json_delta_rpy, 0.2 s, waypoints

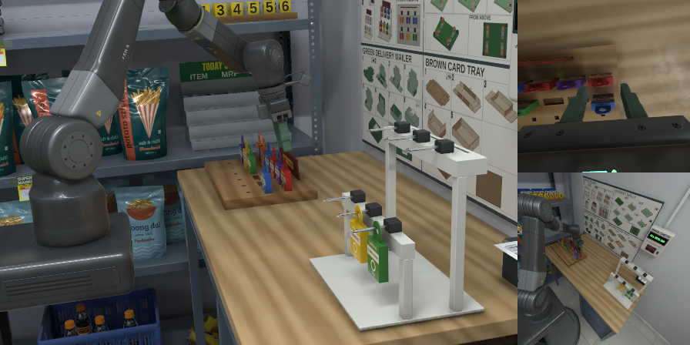R 567 262 145, 17 -1 -98, -1 -100 1, 48. Base. Camera 200 -1248 504, 19 95 -27, 98 -21 -6

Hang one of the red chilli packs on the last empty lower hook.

{"arm": {"position": {"x": 0.0, "y": 8.0, "z": -11.1}, "rotation": {"roll": 0.4, "pitch": -0.1, "yaw": 0.1}}}
